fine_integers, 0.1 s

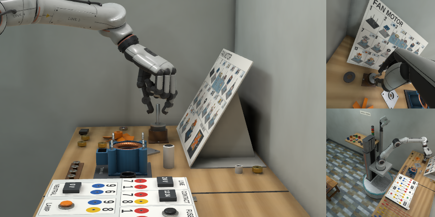R 602 467 102, 0 0 -100, 97 -26 0, 11, tips 21 44 177, 22 89 178, 9 62 105, -14 57 94, -31 55 84. Base. Camera 672 -1046 390, -4 98 -19, 100 4 0
60220,46652,10179,24903,19112,37,1082,2094,4353,17666,2171,8892,17787,918,6238,10509,-1401,5703,9409,-3062,5511,8443,0,0,0

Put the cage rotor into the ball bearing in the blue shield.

60245,46698,10181,24900,19115,44,803,2094,4653,17666,2171,8692,17787,910,6233,10515,-1407,5715,9423,-2955,5536,8396,3,-18,-2
